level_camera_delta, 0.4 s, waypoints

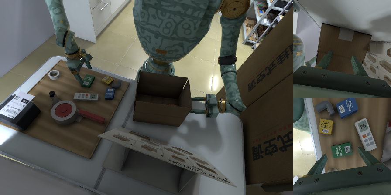R -253 641 563, 19 98 -4, -19 0 -98, 97. L 303 632 404, -97 21 11, -11 1 -99, 60. Base. Camera 723, 10 82 56, 99 -12 0

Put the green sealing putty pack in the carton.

R501540505500501500497 L500500500 B500500500
